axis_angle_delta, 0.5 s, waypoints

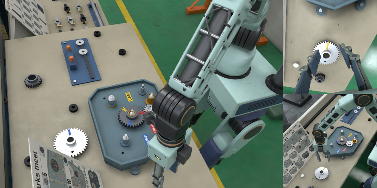R 385 285 122, -5 8 -100, -86 -51 1, 56. Base. Camera 605 551 828, -27 -60 -75, -94 34 7

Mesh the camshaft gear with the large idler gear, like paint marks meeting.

position: -0.4 5.9 -5.5; rotation: -0.86 -0.51 0.01 5.2
